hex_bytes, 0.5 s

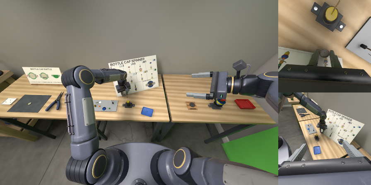R 251 314 310, -75 46 47, 45 -17 88, 110. L -129 649 517, 0 100 0, -90 0 -43, 31. Base. Camera 685, 0 77 64, 100 0 0

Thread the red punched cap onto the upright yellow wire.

8008008008008008000009177FB4FC8057F842AC08800800800
